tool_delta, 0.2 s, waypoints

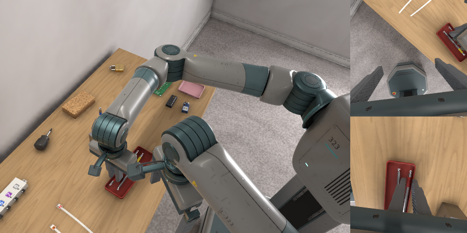R -61 810 414, 4 100 6, -87 0 49, 16. L 80 622 253, 0 100 0, -44 0 90, 128. Camera 1689, 12 76 64, 99 -16 0

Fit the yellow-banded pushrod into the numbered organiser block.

R491495493501514498500 L500500500500500500500
